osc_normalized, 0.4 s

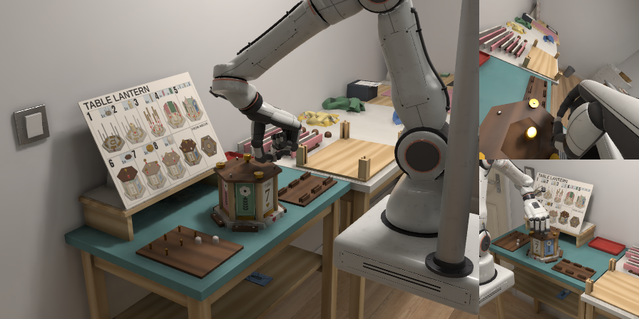R 476 -28 167, -2 -4 -100, -35 -94 5, 1, tips 24 49 154, 26 81 157, 9 62 95, -14 59 84, -31 58 76. Base. Camera -337 1160 720, 58 -73 -35, -79 -61 -3

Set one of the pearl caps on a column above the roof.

[-0.001, -0.005, -0.014, 0.005, 0.006, -0.004, 1.00, 0.000, 0.000, 0.000, 0.000, 0.000, 0.000, 0.000, 0.000, 0.000, 0.000, 0.000, 0.000, 0.000, 0.000, 0.000, 0.000, 0.000, 0.000]
